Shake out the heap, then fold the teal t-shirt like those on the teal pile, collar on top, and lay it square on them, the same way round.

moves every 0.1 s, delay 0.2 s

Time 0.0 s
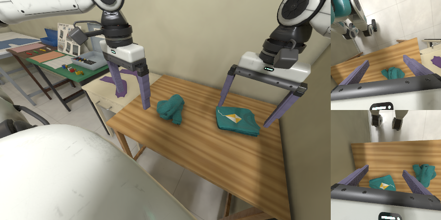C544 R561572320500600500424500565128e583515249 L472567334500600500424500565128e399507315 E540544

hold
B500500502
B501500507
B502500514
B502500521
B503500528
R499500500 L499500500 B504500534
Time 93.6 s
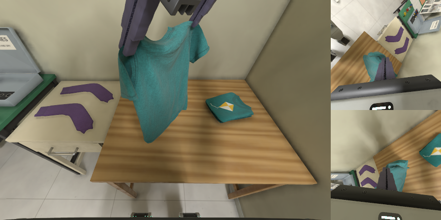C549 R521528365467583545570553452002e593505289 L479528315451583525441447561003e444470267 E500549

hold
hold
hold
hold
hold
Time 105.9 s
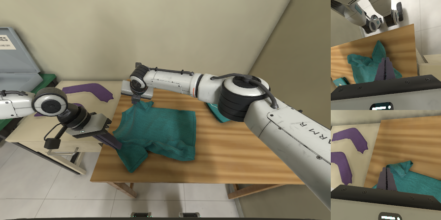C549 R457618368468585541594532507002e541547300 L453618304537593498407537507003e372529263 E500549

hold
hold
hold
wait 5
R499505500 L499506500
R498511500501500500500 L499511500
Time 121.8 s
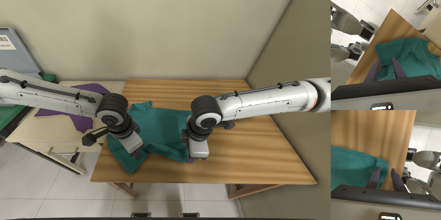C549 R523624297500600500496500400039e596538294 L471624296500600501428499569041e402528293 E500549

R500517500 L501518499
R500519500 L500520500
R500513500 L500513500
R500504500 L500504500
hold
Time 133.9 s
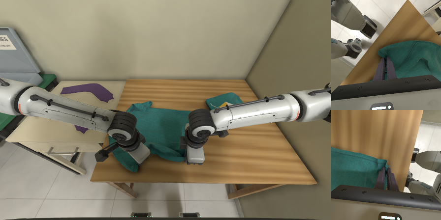C549 R523635297500600501496501400003e595544294 L472635295500600500425500566004e404536295 E500549

hold
hold
L500503500
hold
L500502500
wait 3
L500503500
hold
R501502499 L500502500
hold
R501503499
hold
L500503500
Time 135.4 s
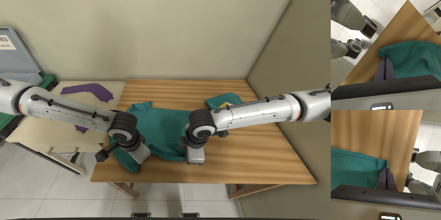C549 R523634297500600501496500400003e595544294 L472635295500600500425500566004e404536295 E500549

hold
hold
L500502500
hold
hold
hold
L500503500
R501502499
hold
R501503499 L500502500
hold
hold
hold
hold
R501502499 L500503500
hold
hold
R501503499 L500502500
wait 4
L500503500
hold
hold
L500502500
hold
R501502499
hold
hold
R501498499 L499497499500501500500
R501494498 L498492499500503500500
R500491498 L498488499500505500500
R500491498499499500500 L498487498499505500500
R500493497 L497490497499506500500
R501494497 L495493496500506500500
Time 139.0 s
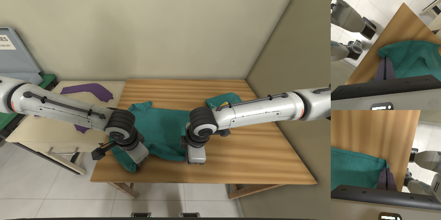C549 R523631296500600500496500400003e596543294 L471630294500600500429500570004e403533294 E500549

R501497496500501500500 L494497495500508500500
R501499495500502500500 L493499494500510500500
R501500494500503500500 L493500493500510500500
R501501494500503500500 L492501492500510500500
R501501493500502500500 L491501491500510500500
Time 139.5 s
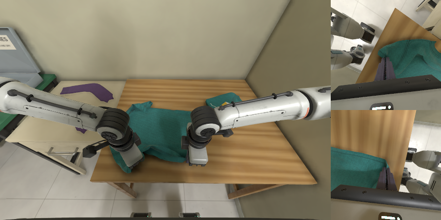C549 R524630294500600499494499400003e597542293 L468628291500600500441500581004e399531291 E500549

R501501493500502499500 L491501491499509500500
R501501493500502499500 L492502491499508500500
R501501494500502500500 L493502492500507500500
R501501496 L495501495500504500500
hold
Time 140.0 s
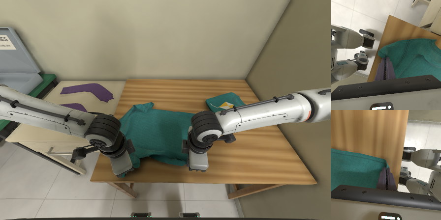C549 R524630290500600500490500401003e597543293 L464629286500600500455500589004e395531289 E500549

hold
hold
hold
R500500501 L501497502500504500500
R500499502 L501493503500507500500e500492500
R500498502500501500500 L500491504500508500500e502488500
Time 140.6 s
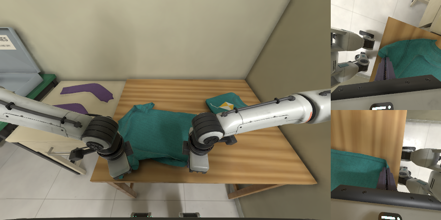C549 R525630290500600500490500401003e597543293 L463629286500600499458501591004e394531288 E500549

R501498503 L501490505500508500500e502490500
R501498504 L501490508500509500500
R501498504 L501491509500510500500
R500498505500501500500 L501491510500510500500
R501498505499501500500 L502491511500510500500
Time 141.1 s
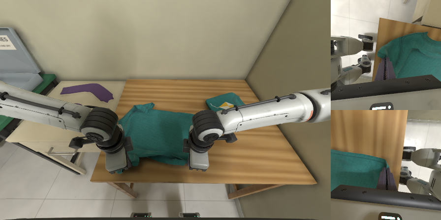C549 R525629292500600500489500401003e597543293 L464624290500600499473501596004e395526288 E500549

R501497506497500500500 L502491513498510500500
R501496507496500501500 L502491515496510500500
R501496508495500501500 L503490519495510500500
R501496509495500501500 L503491521495510500500
R501496510495500500500 L502492523495511500500
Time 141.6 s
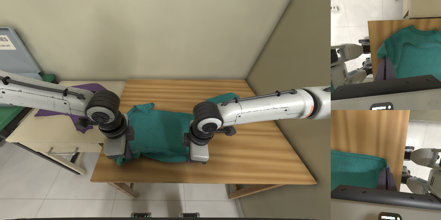C549 R525628295499600494488494401003e598542292 L465618298500600494492506599003e396524289 E500549

R502497510495500500500 L503494523495511499500
R502498510494500501500 L503497523495510500500
R501500510493500501500 L503500522494510501500
R501502510493500501500 L503503521493510501500e521506512
R501503509493500501500 L503505521493510501500e523506512
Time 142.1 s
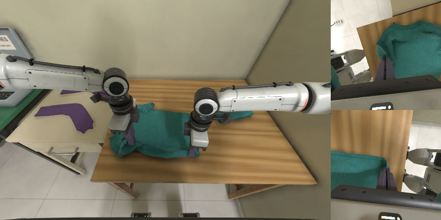C549 R526626301498598481488481402003e598542293 L466616311497598482513518597003e403526293 E500549

R502503508493500501500 L503507520494510502500
R501504508493500501500 L502508519494510502500
R501504508494500501500 L502509518493509502500
R501504507494500501500e491504504 L502510516493509502500
R501504506493500501500e491503504 L502510514494509502500
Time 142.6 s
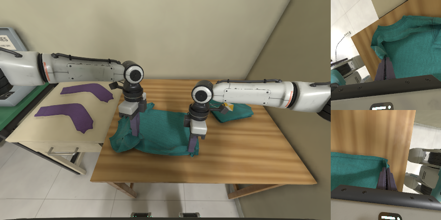C549 R527628305496595470489470405003e595545294 L468619321490595471528531591003e416531299 E500549

R501504505493501500500 L502511512495509502500
R501503505493500500500 L501512511495508503500
R500502505493500501500 L501513510494508504500
R500502503494500501500 L501513508494508503500
R501503502494500501500 L501512506495507503500
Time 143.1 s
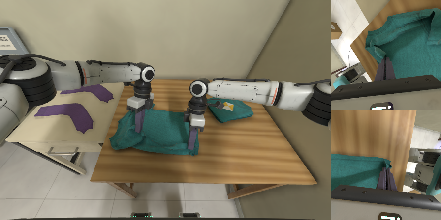C549 R527630308495590457489457411003e589548296 L469626327480590462540543581003e432540302 E500549

R500502502495500501500 L500509505496507503500
R500502502495500501500 L500508504496507503500
R500502501496500500500 L500506503497507502500
R500502500497500500500 L501505502498507502500
hold
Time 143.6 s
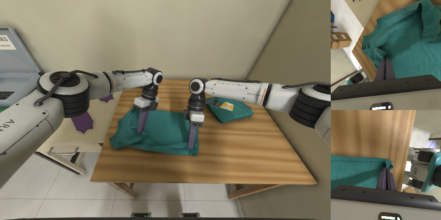C549 R527631309494585448490447416003e585551297 L469631330470585457548552570003e446547302 E500549

R500501501
R500501500500500500500 L499500500500500500500
hold
L500500500
hold
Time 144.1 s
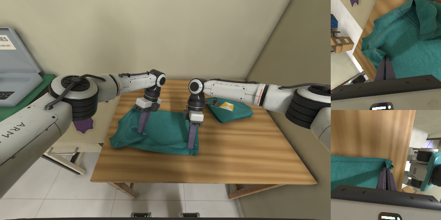C549 R527631309493585447490447416003e585551297 L469631330468585457549553569003e449548301 E500549

L500500501
R502500501 L500500503
R503500501 L499500506
R503500501 L498500507
R503500500 L498500507
R503500500 L498500506
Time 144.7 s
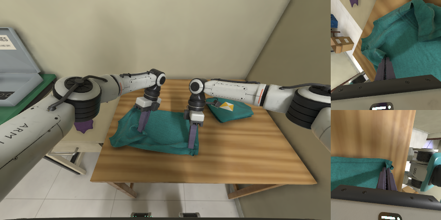C549 R528631310493585447490447416003e585551297 L468631332469585457549553569003e452550300 E500549

R502500500 L499500505
hold
hold
hold
R500500500499500500519 L500500500499500500519
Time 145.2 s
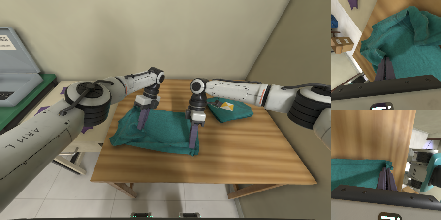C549 R529631310493585447490447416003e586551297 L468631334468585457549553569003e456551299 E500549

hold
R500500500500500500500
hold
hold
hold
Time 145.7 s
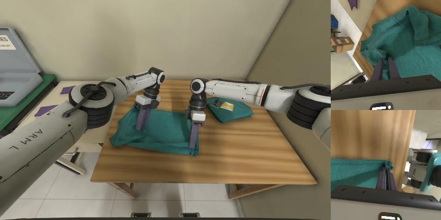C549 R529631310493584447490446416022e586551297 L468631334468584457549554568022e457552299 E500549

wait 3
R501492504 L502492503504499498500
R501484508500500500504 L504483505507497496503
R500481511501500500500 L503479506508496495500e464469509
R501482513502500500506 L503480507508496495505
R503484517506500499500 L502482509509495495500
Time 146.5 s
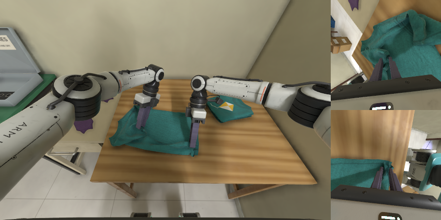C549 R529626313493585447490447416025e585549297 L469626336473589463549545574022e446543302 E500549

R505484520510500498503e505480501 L501484509510495494500
R506485522512500498500 L498484509510495494500
R507485524513500499503 L495484510510495494503
R509486525514500499500 L494486511511495494500
R511487526514500498500 L492487511511495494500
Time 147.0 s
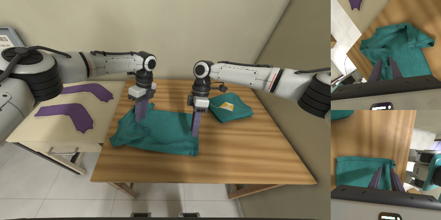C549 R531618322495592461489461409034e588540297 L469617340484596477546528584030e429531302 E500549

R511488527513500498500 L490488510510495494500
R512490527512500498504 L488491510510495494504
R513492527512500499500 L487493510509495495500
R513493526511500499500 L486494510509495495500
R512494525510500499500e505492498 L486496509508496495500e476495489
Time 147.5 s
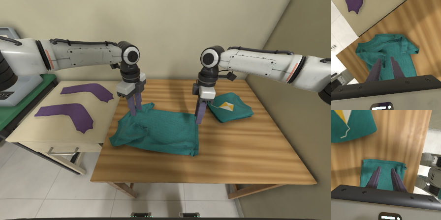C549 R538611338498599487488487402038e593535295 L463611346497600498539503592034e412526297 E500549

R511496522509500498500e504493498 L487499507507497496500e481494490
R507499513e502497499 L492499505e490496494
R503500504502500500503 Le496500498
L500500500500500500500
R500500500500500500500
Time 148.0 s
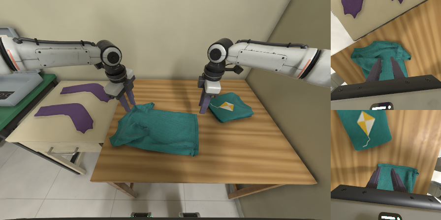C549 R543609347500600499488499401038e595532294 L458609350503600508534492594034e404524293 E500549

hold
hold
hold
R498501501 L502501502
R497502504 L504502505500501500503
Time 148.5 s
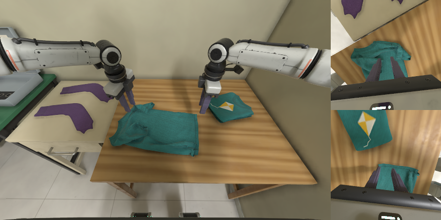C549 R543609347500600499488499401041e595532294 L458609350503600508534492594034e404524293 E500549

R497504506 L507503508500503500500
R497505508 L508504510501504500500
R495506509 L510506511501504499500
R494507509 L511507512501505499504
R494509510 L511508513501506499500
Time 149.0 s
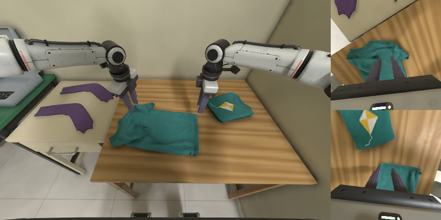C549 R541611351500600499488499401041e591534296 L462611354504600508539491592037e408526296 E500549

R495510510 L511509514502506500500
R495511510 L511511513502506500500
R495513509 L510511512502506499503
R496514507 L508512510501506499500
R497514505500501500500 L507513509501507499500
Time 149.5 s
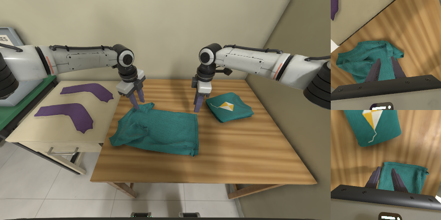C549 R538617356500600499488499401041e584538299 L467617361506599510549488586041e416531299 E500549

R498515503 L506514507501506499500
R499516502 L504514505502504500500
R500516501 L502515503501502500500
R500517500 L501515503
R500516500e498505500 L501515502e506506500
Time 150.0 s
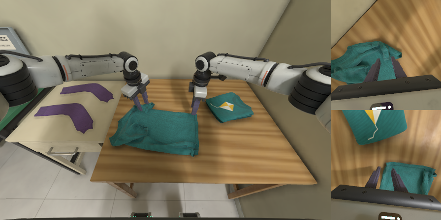C549 R537626357500600499487499401041e581542300 L470624364508599511557487581041e420537300 E500549

R500516500e497504500 L501514501
R500513500 L500512501
R500511500 L499511500
R500508500 L500509500
R500507500 L501506500
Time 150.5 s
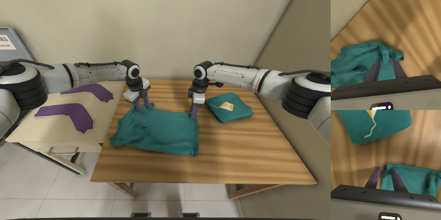C549 R537634357500600499487499401041e579546300 L470632365508599511556487581041e422541301 E500549

L500503500
hold
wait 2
R500502500501500500487 L500500500500501500490
L500500500500501500490
R500502500500500500500 L500500500500500500490
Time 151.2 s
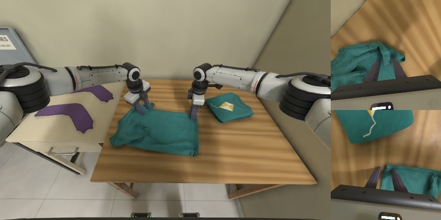C549 R537635358500600499487499401041e579547300 L470633365508599511557487581041e422542301 E500549

L500501501500500500497
hold
L501500500
hold
hold
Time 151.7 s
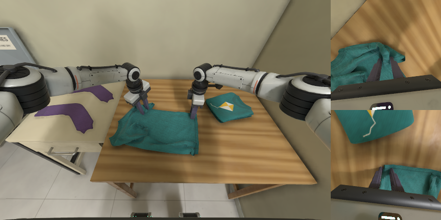C549 R537635357500600499487499401028e579547300 L470633365508599511557486581028e422542301 E500549

R500503500500500500490 L500500500500500500490
R500502500500500500490 L500500500500500500488
R500502500501500500490
hold
hold
